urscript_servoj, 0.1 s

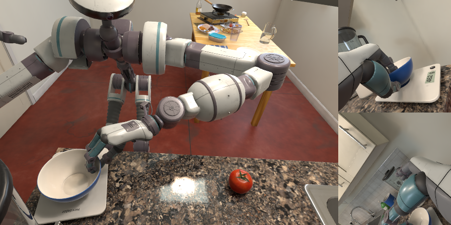R joints 85 46 -4 139 -119 67 -71, 607 -133 1268, 28 96 -8, 96 -27 11, 119, tips 21 -14 152, 30 130 154, 6 130 155. L joints -44 113 78 130 29 -14 66, 679 70 974, 39 -53 -75, -52 55 -66, 7, tips 22 -43 152, 33 -70 154, 6 -72 154. Torso joints 272. Camera 1022 256 1453, -77 1 -63, -3 100 5
servoj([1.4841, 0.7973, -0.0697, 2.4254, -2.0689, 1.1638, -1.2362]) # right
rq_move(0) # right
set_thumb([0.021, -0.014, 0.152]) # right
set_index([0.030, 0.130, 0.154]) # right
set_middle([0.006, 0.130, 0.155]) # right
servoj([-0.7744, 1.9676, 1.3536, 2.2769, 0.5090, -0.2408, 1.1570]) # left
rq_move(239) # left
set_thumb([0.022, -0.043, 0.152]) # left
set_index([0.033, -0.070, 0.154]) # left
set_middle([0.006, -0.072, 0.154]) # left
set_torso([0.272])

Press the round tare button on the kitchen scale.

rq_move(234) # left
set_index([0.031, -0.073, 0.154]) # left
set_middle([0.006, -0.074, 0.154]) # left
